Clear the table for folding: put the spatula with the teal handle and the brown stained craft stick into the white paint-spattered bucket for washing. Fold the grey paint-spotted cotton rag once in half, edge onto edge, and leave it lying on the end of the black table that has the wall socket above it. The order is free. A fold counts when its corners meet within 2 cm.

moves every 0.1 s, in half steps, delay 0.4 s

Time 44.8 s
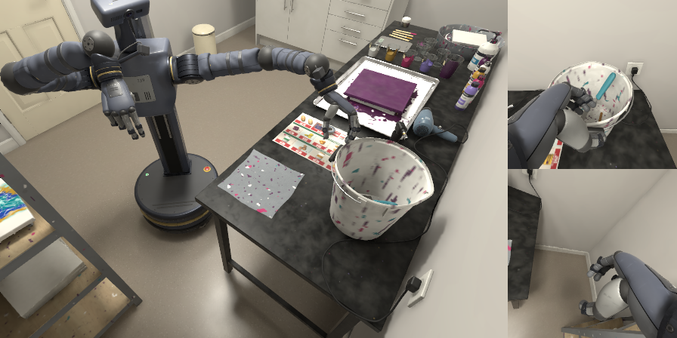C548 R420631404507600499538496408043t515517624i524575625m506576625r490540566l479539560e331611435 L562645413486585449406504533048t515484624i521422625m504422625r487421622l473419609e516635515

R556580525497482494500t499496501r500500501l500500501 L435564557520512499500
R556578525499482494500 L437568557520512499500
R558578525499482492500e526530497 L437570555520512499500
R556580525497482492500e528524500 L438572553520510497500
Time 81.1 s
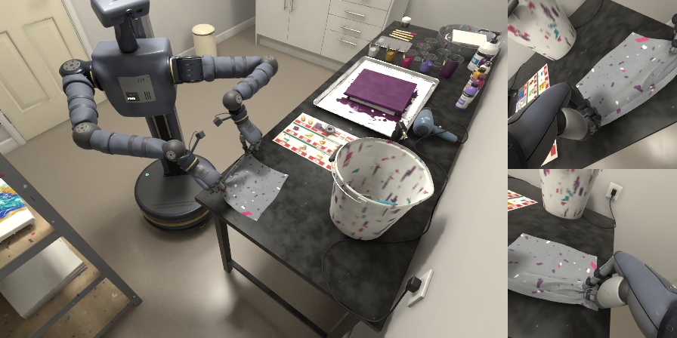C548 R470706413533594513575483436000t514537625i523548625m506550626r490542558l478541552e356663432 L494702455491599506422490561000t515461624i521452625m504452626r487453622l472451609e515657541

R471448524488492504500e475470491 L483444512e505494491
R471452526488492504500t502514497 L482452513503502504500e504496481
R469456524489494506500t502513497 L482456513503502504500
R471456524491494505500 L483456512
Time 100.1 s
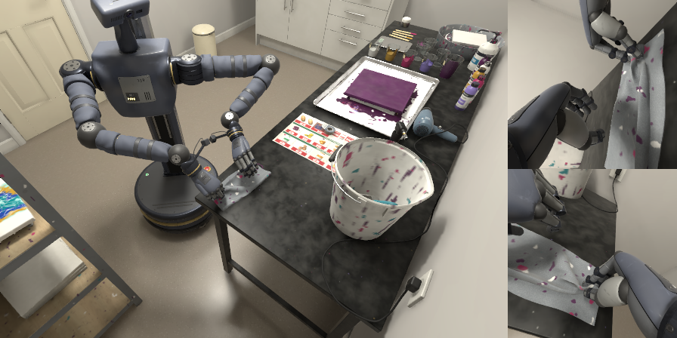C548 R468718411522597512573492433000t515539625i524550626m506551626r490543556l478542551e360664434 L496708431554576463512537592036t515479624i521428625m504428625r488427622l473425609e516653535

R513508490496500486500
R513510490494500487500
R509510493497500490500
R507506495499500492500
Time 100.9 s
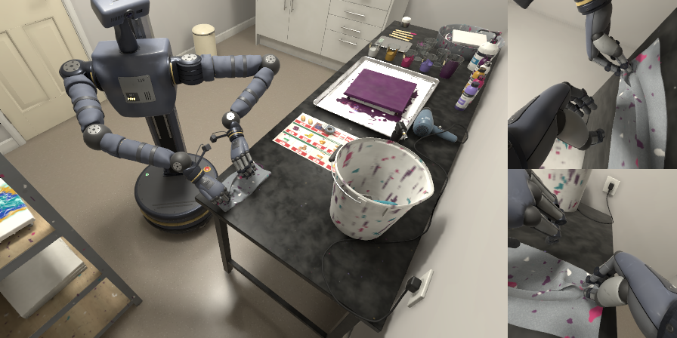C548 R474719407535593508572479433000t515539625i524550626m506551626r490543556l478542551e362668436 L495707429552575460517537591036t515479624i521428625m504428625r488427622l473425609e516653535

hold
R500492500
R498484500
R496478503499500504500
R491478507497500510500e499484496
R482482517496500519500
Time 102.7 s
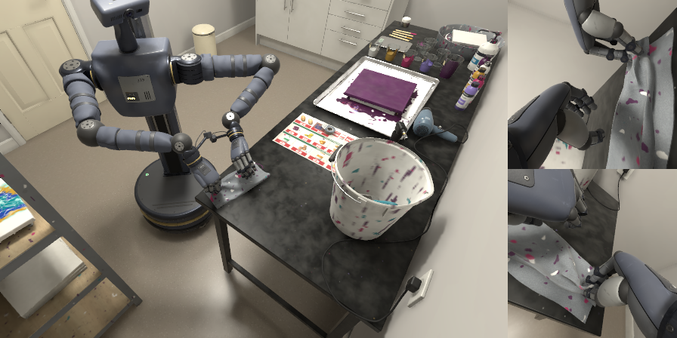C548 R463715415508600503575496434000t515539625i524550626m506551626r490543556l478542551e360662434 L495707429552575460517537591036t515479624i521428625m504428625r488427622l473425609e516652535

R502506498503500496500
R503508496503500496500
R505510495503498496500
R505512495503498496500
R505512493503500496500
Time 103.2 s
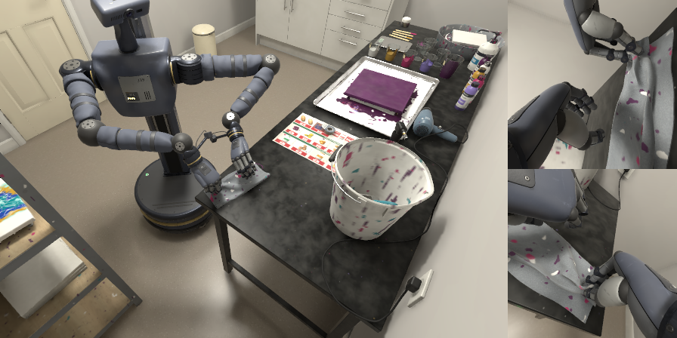C548 R464715415507600504576497435000t515539625i524550626m506551626r490543556l478542551e361662434 L495707429552575460517537591036t515479624i521428625m504428625r488427622l473425609e516652535

R507510493503500496500
R507510493
R505508495502500498500
R502508498
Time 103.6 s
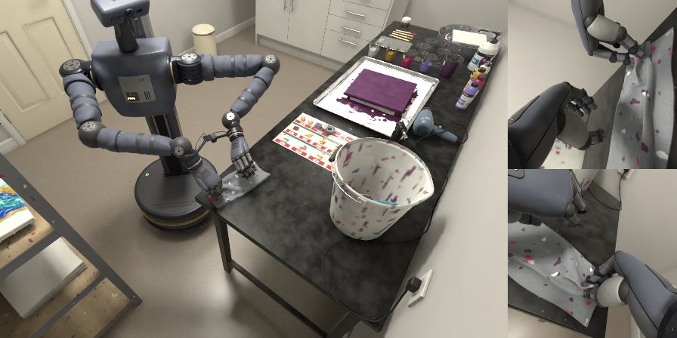C548 R465717414510599506576496435000t515539625i524550626m506551626r490543556l478542551e360664435 L495707429552575460517537591036t515479624i521428625m504428625r488427622l473425609e516652535

hold
R500502498
R500502498
R500502500
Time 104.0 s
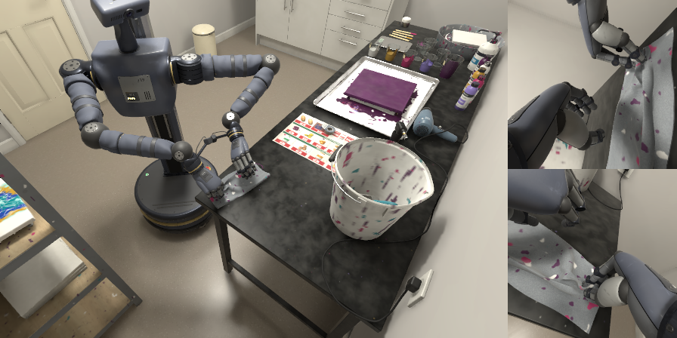C548 R466719413513599508576496435000t515539625i524550626m506551626r490543556l478542551e361666436 L495707429552575460517537591036t515479624i521428625m504428625r488427622l473425609e516652535

hold
hold
R498502502490500499500
R499502504480502501500
R499504506476504501500e500506500
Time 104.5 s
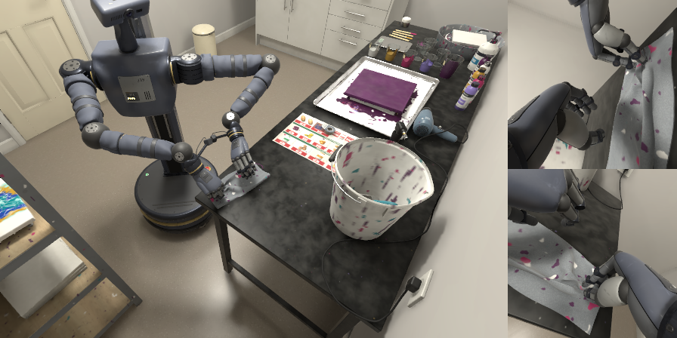C548 R466720413513599509576496435000t515539625i524550626m506551626r490543556l478542551e362666436 L495707429552575460517537591036t515479624i521428625m504428625r488427622l473425609e516652535

R501504506478506501500e503520506
R500504502486504502500
hold
L500502500
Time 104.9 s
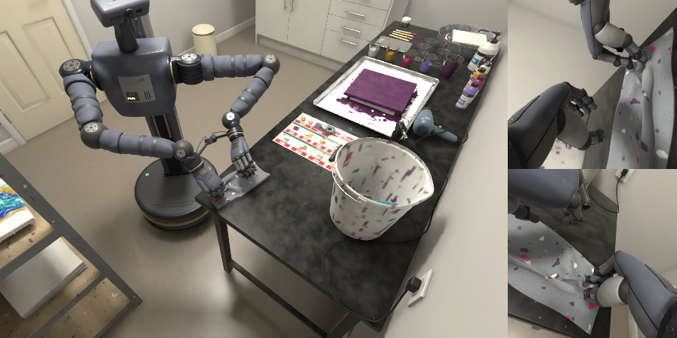C548 R466720413513599499575490435000t515540625i524550626m506551626r490543556l478542551e361666435 L495707429552575460517537591036t515479624i521428625m504428625r488427622l473425609e516652535

hold
hold
R498506498506500501500t501511496i499498499m500497497r500499502l500499501
R496506499510498501500t501497499i500510501m500509499r500498506l501498505
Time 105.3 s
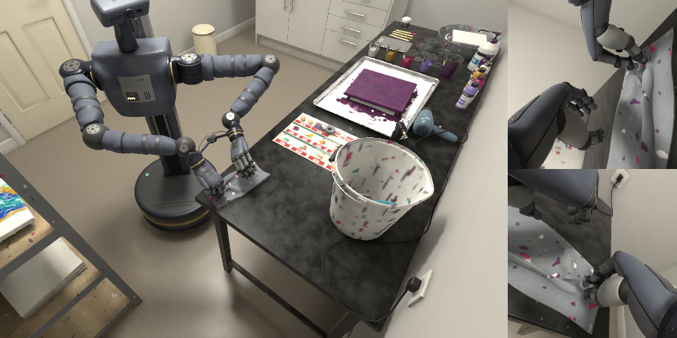C548 R466720413512599491574485434000t515540625i524550626m506551626r490543556l478542551e362668436 L495707429552575460517537591036t515479624i521428625m504428625r488427622l473425609e516652535

R496504501512498502500t500487500i500516500m500516500
R496504501510498503500t500483500i500517500m500516500l501498507
R498502502508498501500t500481500i500512499r500500502
R496504503506498501500t500484500i500505499m500504500r500500502
R496504503504500501500t500488500r500500502
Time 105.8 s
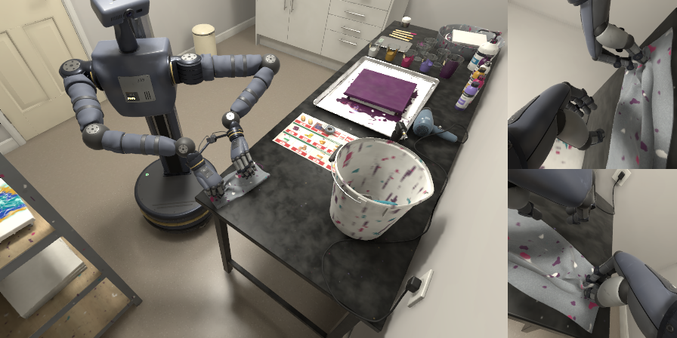C548 R466720413512599494574487434000t515541624i524553626m506553625r490541558l478541553e361668436 L495707429552575460517537591036t515479624i521428625m504428625r488427622l473425609e516652535

R496504503504500501500i500499500m500499500r500500502
R496504503504500501500t500497501i499500500r500500502
R496504503503500504500t500511499i499496499m500495498r500500501l500501499
R496504501502500502500t501523495i499491497m500491496r500500498l500500498
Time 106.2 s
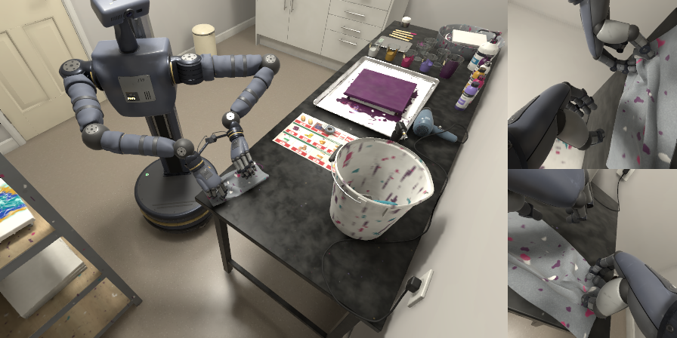C548 R465720414510599501576493435028t515526623i524569625m506569625r490541563l479539559e361668436 L495707429552575460517537591036t515479624i521428625m504428625r488427622l473425609e516652535

Rt503532490i499486496m499486494r500500497l501500497
Rt502522493i499490498m499491497l501500497
Rt500505499i500497500m500497500r500500497
R500498502t499496502m500501502r500500497l501500497
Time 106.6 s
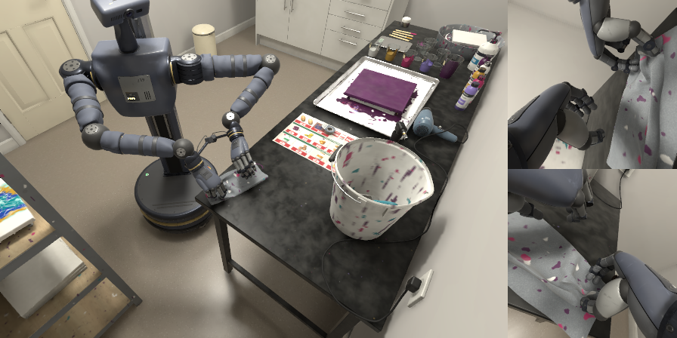C548 R465720415509600504576496435029t516523623i523568625m506567625r490541565l479539559e361667436 L495707429552575460517537591036t515479624i521428625m504428625r488427622l473425609e516652535

Rt499494503i500499500m501501502l500500498
Rt499493504i500500501m500501502r500500497l500500498
Rt499494503i500502502m500501502l500501498
R502498498t500495502r500501498
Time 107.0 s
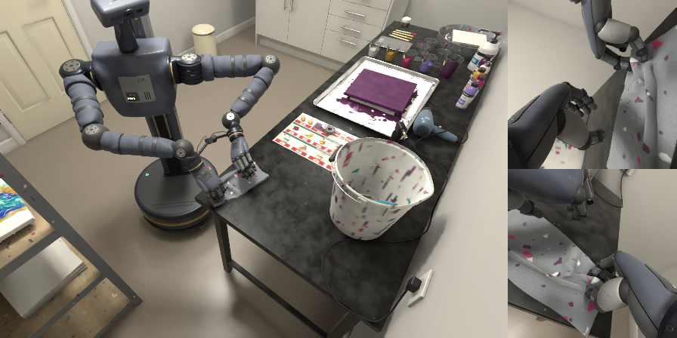C548 R464721415509600504576496435000t517546618i523559623m505557621r490540562l479539556e361668436 L495707429552575460517537591036t515479624i521428625m504428625r488427622l473425609e516652535

R504498497r499502500l500501500
R503498496t500497501r499501502l500501501
R504498497t500497501r500500503l500500502
R504498497r500499503l500499503
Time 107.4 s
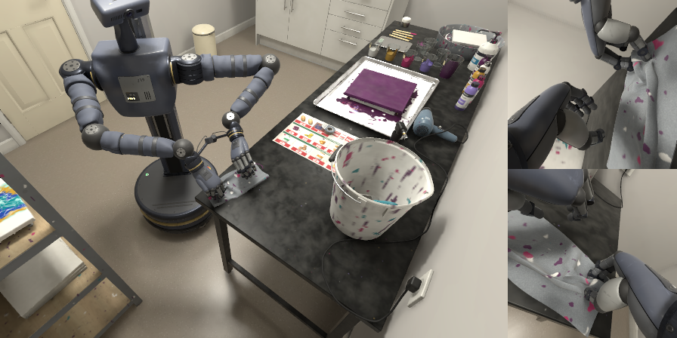C548 R464721415509600504576496435004t516539622i523559624m506558623r490540558l479539553e361668436 L495707429552575460517537591036t515479624i521428625m504428625r488427622l473425609e516652535

R502498498r500499503
R502498498l501500502
R502498498t500499500r500500502l501500502
hold
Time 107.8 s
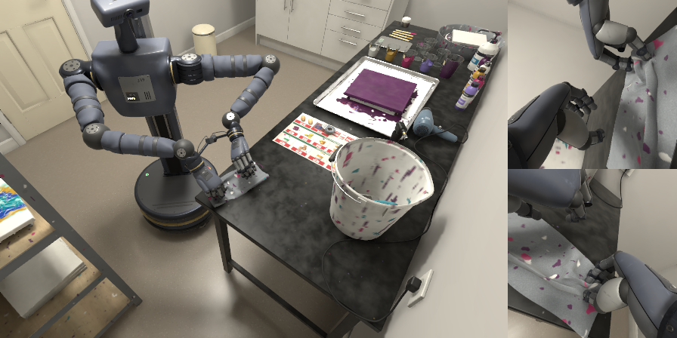C548 R465720414509600504576496435008t515536623i523560625m506558624r490541560l478541554e362667436 L495707429552575460517537591036t515479624i521428625m504428625r488427622l473425609e516652535

R502498500t500497501i501502501m501504501r500499503l500499502
Rt500491501i501508501m501510501r500500502l500500502
Rr500500502l500500502
Rm500506500
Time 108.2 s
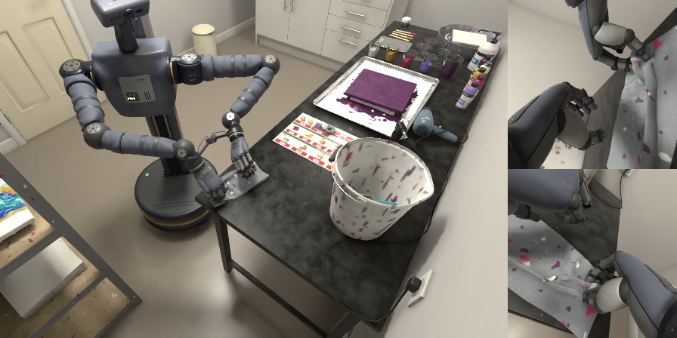C548 R466720414509600504576496435010t515534624i523560625m506559624r490540563l479540557e363667436 L495707429552575460517537591036t515479624i521428625m504428625r488427622l473425609e516652535

hold
hold
R496500503500500498500t500495500i500505500m500505500
R494502503499500496500t500489500i500511499m500511500
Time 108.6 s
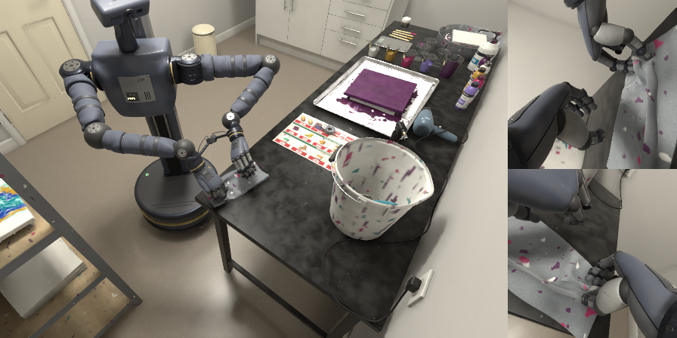C548 R466720413509600504576496435024t515527625i524566626m507567625r490540565l479539559e363667437 L495707429552575460517537591036t515479624i521428625m504428625r488427622l473425609e516652535

R494502503500500498500
R496500503
R496500503500500502500t500495500
R496500503499500504500
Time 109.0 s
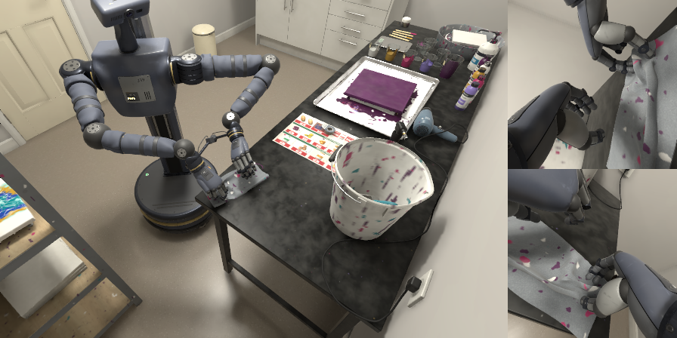C548 R466720414510599504576495435032t515523625i524570626m507571625r490540566l479539560e362667436 L495707429552575460517537591036t515479624i521428625m504428625r488427622l473425609e516652535

R497500504
R497500504t499499499
R496500503500500502500
R498500500t500501500
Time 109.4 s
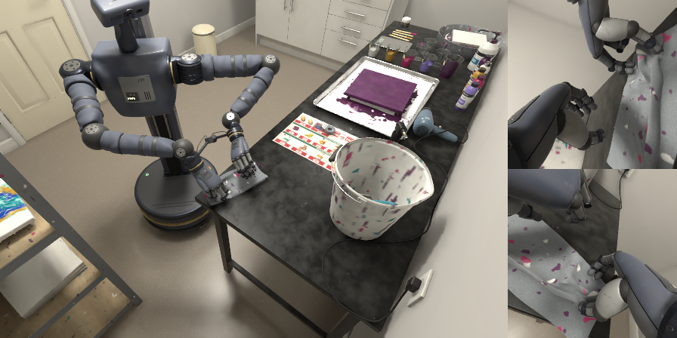C548 R465720414509599504576495435049t515514625i524579625m507579625r490540566l479539560e361667436 L495707429552575460517537591036t515479624i521428625m504428625r488427622l473425609e516652535

hold
hold
hold
hold
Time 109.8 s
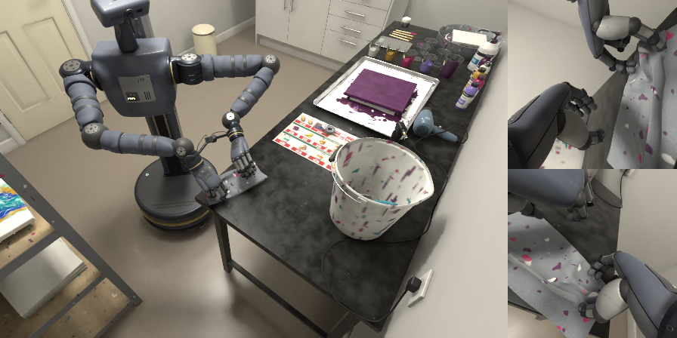C548 R464720415508600503576497435051t515513624i524579625m507579625r490540566l479539560e361667436 L495707429552575460517537591036t515479624i521428625m504428625r488427622l473425609e516652535

R500500500502500498500
R502502498506500497500
R505502491509500495500
R510500487513500490500
R514500484514502486500
R514500482516502482500
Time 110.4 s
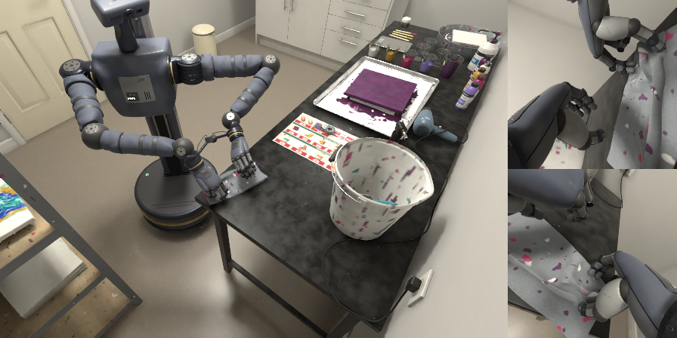C548 R464720415508600504576497435050t515514624i524579625m507579625r490540566l479539560e361667436 L495707429552575460517537591036t515479624i521428625m504428625r488427622l473425609e516652535

R513500480515502480500
R513500478517502479500
R512502482517502479500e500510502
R510502485516504482500e498504500
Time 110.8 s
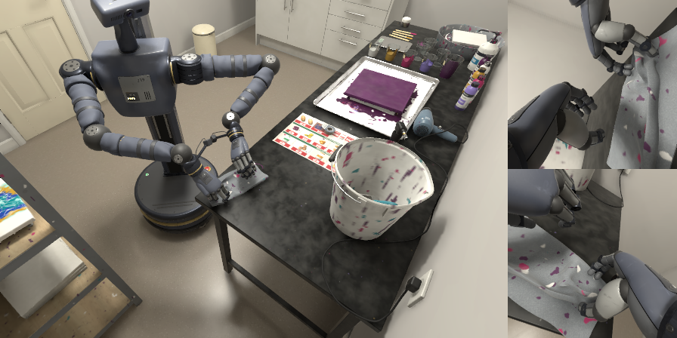C548 R467720412516598514575497434050t515514624i524579625m507579625r490540566l479539560e361669436 L495707429552575460517537591036t515479624i521428625m504428625r488427622l473425609e516652535

R507502489510504487500e498500498
R505500493507502491500e500500500
hold
hold
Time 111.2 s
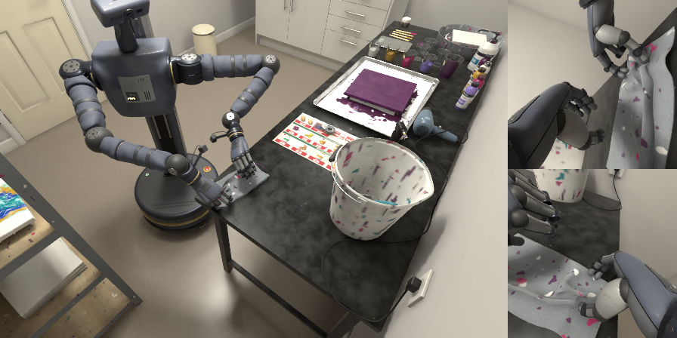C548 R471720409531591526573495432050t515514624i524579625m507579625r490540566l479539560e361672437 L495707429552575460517537591036t515479624i521428625m504428625r488427622l473425609e516652535

hold
hold
R496498503491500495500t500503500i500497500m500497500
R495498507485498492500t500505500i500495500m500495500
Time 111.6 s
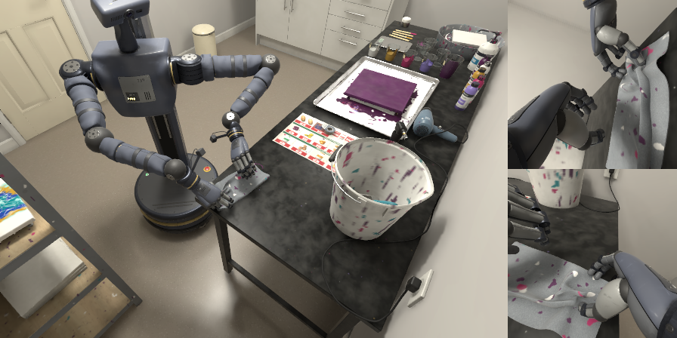C548 R472720408536588530572494431050t515514624i524579625m507579625r490540566l479539560e361673437 L495707429552575460517537591036t515479624i521428625m504428625r488427622l473425609e516653535

R495498509487498494500
R495500507492500497500t499505500i500496500m500495500
R497500506494500503500t499504500i500497500
R498502502497500506500t500514497i499493499m500493498r500500499l500500499
R500504500501500510500t502528492i498486497m499487496r500500497l501500497
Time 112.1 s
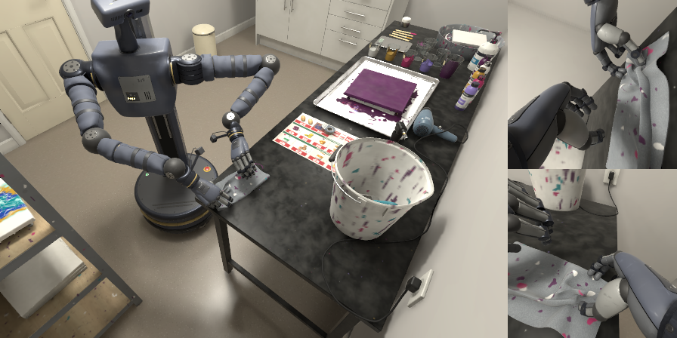C548 R471720408538589526572489431047t516515624i524578625m507578625r490540566l479539560e358673436 L495707429552575460517537591036t515479624i521428625m504428625r488427622l473425609e516653535

R502504500506500511500t503530490i498485496m499485495
R502500502506500511500t499490502i501505501m500505502r500500501l500500501
R502500502503500508500l500500502
R500500500t498476506i501512503
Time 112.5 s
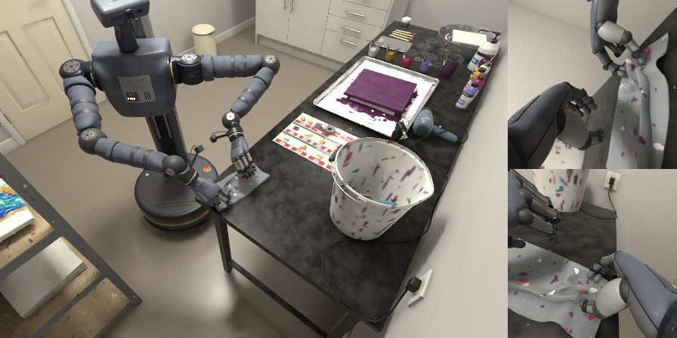C548 R470720409537590521572485433033t515523624i524571625m507571625r490540566l479539560e357672435 L495707429552575460517537591036t515479624i521428625m504428625r488427622l473425609e516653535

R500500500500500502500t499490502i500504501m500505501r500500501
Rm500504501
hold
R500500500m500503501
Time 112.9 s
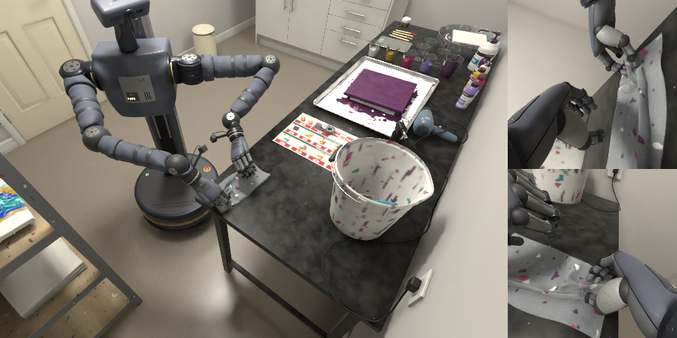C548 R471720409531592524573493432021t516531623i524568624m506567624r490540565l479539559e361670436 L495707429552575460517537591036t515479624i521428625m504428625r488427622l473425609e516653535

hold
Rt500499500
Rt500497500i500501500m500503501
R498502500t500487500i500510500m500513500
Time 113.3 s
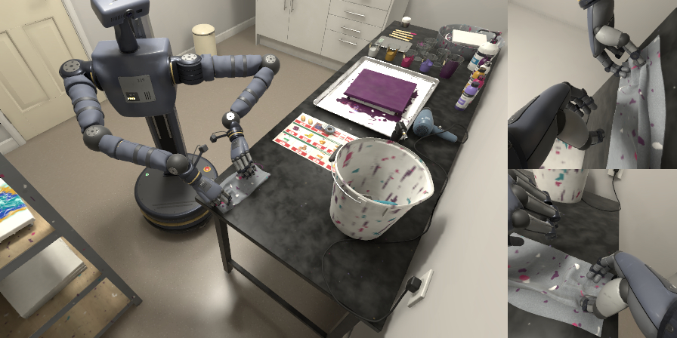C548 R471720409530592524573494432035t515522624i524572625m506572625r490540566l479539559e361670436 L495707429552575460517537591036t515479624i521428625m504428625r488427622l473425609e516653535

R498504500502498502500t500484500i500511500m500517500
R498504500503498504500t500484499m500516499
R496504503501498504500t499488499i500504500m500510499
R496504503499498504500
R495502505497498506500t499502500i500498500m500501500
R495502505497498506500t500517500i500492500m500492500r500500498l500500499
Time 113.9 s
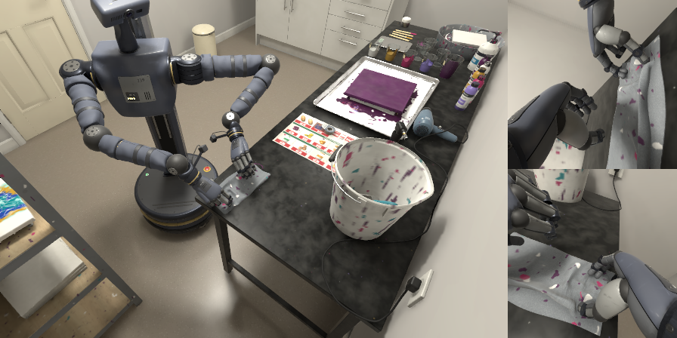C548 R470720409529592524574494432052t516513625i524580625m506582625r490540566l479539559e361670436 L495707429552575460517537591036t515479624i521428625m504428625r488427622l473425609e516653535

R495502505497498504500t501532496i499485498m499484498r500500497l500500497
Rt502538492i499482497m499479497l501500497
Rt501524494i499486497m499484498r500500497
R500500500500500502500t500506499i500492499m500491500r500500497l501501498
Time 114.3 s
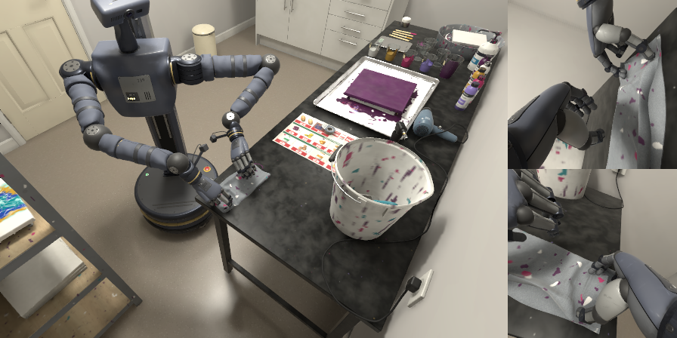C548 R470720410526594524575497434066t516505624i524583625m507590624r490540566l479539559e362669436 L495707429552575460517537591036t515479624i521428625m504428625r488427622l473425609e516653535

Rt499494504i500498501m500497502l501500498
Rt499490504r500500497l500500498
Rt499493503l500500498
R500502498502500498500i501499501m500500501r500501497l500500498
